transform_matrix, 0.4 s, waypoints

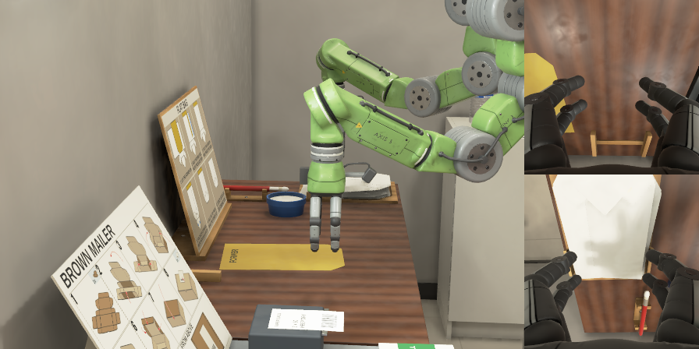R 404 -441 123, -4 -1 -100, 0 100 -1, 90, tips 19 -53 146, 18 53 146, -18 53 147, -18 -53 147. L 403 317 115, 0 0 -100, -1 100 0, 70, tips 18 43 145, 18 -43 145, -18 -43 145, -18 43 145. Base. Camera 359 1881 617, 10 -97 -24, -99 -10 0
right matrix: -0.999 0.002 -0.039 0.404 0.002 1.000 -0.009 -0.441 0.039 -0.009 -0.999 0.123; gripper: 0.090; thumb: 0.019 -0.053 0.146; index: 0.018 0.053 0.146; middle: -0.018 0.053 0.147; ring: -0.018 -0.053 0.147
left matrix: -1.000 -0.005 -0.002 0.403 -0.005 1.000 0.003 0.317 0.002 0.003 -1.000 0.115; gripper: 0.070; thumb: 0.018 0.043 0.145; index: 0.018 -0.043 0.145; middle: -0.018 -0.043 0.145; ring: -0.018 0.043 0.145
base: 0.000 0.000 0.000

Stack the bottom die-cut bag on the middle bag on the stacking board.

right matrix: -1.000 0.001 -0.013 0.437 0.001 1.000 0.001 -0.334 0.013 0.001 -1.000 0.134
left matrix: -1.000 -0.006 -0.001 0.403 -0.006 1.000 0.001 0.318 0.001 0.001 -1.000 0.115; index: 0.018 -0.043 0.146; middle: -0.018 -0.042 0.146
